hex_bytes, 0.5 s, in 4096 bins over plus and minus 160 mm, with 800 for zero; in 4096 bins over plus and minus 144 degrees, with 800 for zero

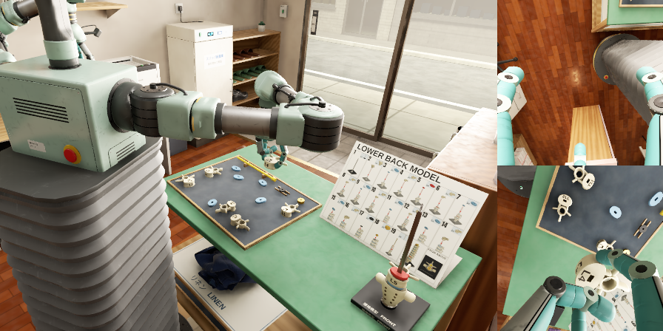R 75 524 956, 1 100 1, 80 -2 60, 46, tips 0 28 102, 30 14 149, -29 14 148. L -579 324 1207, 0 100 0, 94 0 -34, 142, tips 0 82 147, 71 -41 147, -71 -41 147. Base. Camera 778, 2 49 87, 100 -3 0

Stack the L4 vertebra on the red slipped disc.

2119224347FC8027E9C768008008008008008008008008008018057FF800800800000800800800800800800800800800800800800
